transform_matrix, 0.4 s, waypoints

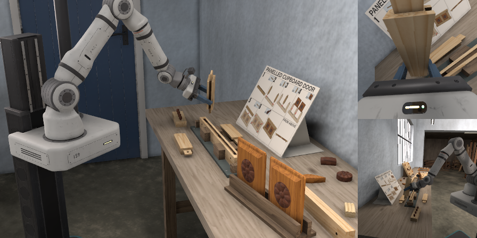R 322 597 149, 65 55 -52, 38 -83 -40, 50. Base. Camera 1435 -1015 739, -59 74 -33, 78 62 -2
matrix: 0.660 0.384 0.646 0.322 -0.060 -0.830 0.554 0.597 0.749 -0.405 -0.524 0.149; gripper: 0.050
base: 0.000 0.000 0.000

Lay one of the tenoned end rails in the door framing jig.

matrix: 0.427 0.697 0.577 0.326 0.287 -0.709 0.644 0.559 0.858 -0.109 -0.502 0.168; gripper: 0.040
